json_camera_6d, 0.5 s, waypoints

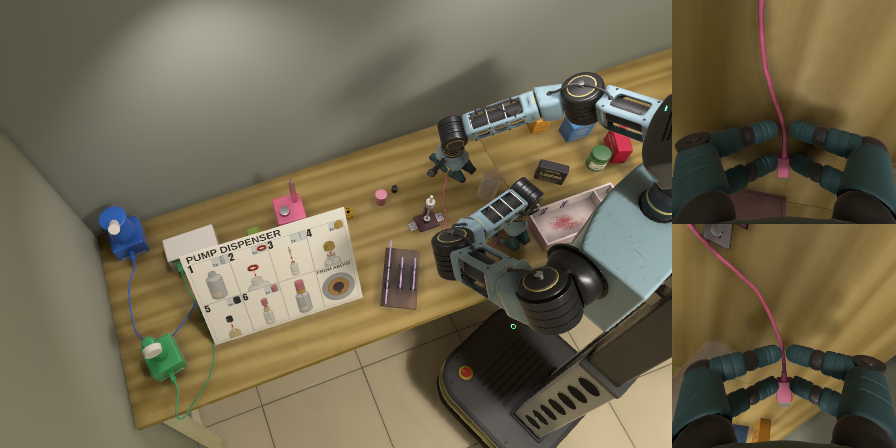R 326 -153 1662, 18 32 93, -70 -62 35, 3, tips 19 -10 109, 19 10 109, -19 13 111, -19 -13 111. L 459 35 1632, 0 48 88, -58 -72 39, 9, tips 19 12 109, 19 -13 109, -19 -13 109, -19 13 109. Base. Camera 1472, -3 -46 -89
{"right": {"position": [0.326, -0.153, 1.662], "rotation": [-0.692, 0.712, -0.115, -0.699, -0.623, 0.350], "gripper": 0.003, "thumb": [0.019, -0.010, 0.109], "index": [0.019, 0.010, 0.109], "middle": [-0.019, 0.013, 0.111], "ring": [-0.019, -0.013, 0.111]}, "left": {"position": [0.459, 0.035, 1.632], "rotation": [-0.818, 0.503, -0.279, -0.575, -0.719, 0.390], "gripper": 0.009, "thumb": [0.019, 0.012, 0.109], "index": [0.019, -0.013, 0.109], "middle": [-0.019, -0.013, 0.109], "ring": [-0.019, 0.013, 0.109]}, "base": [0.000, 0.000, 0.000]}

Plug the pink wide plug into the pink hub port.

{"right": {"position": [0.326, -0.153, 1.662], "rotation": [-0.693, 0.712, -0.115, -0.699, -0.623, 0.350], "gripper": 0.003, "thumb": [0.019, -0.010, 0.109], "index": [0.019, 0.010, 0.109], "middle": [-0.019, -0.011, 0.085], "ring": [-0.019, 0.011, 0.085]}, "left": {"position": [0.459, 0.035, 1.633], "rotation": [-0.818, 0.503, -0.280, -0.576, -0.719, 0.390], "gripper": 0.001, "thumb": [0.019, 0.005, 0.107], "index": [0.019, -0.005, 0.107], "middle": [-0.019, -0.008, 0.107], "ring": [-0.019, 0.008, 0.107]}, "base": [0.000, 0.000, 0.000]}
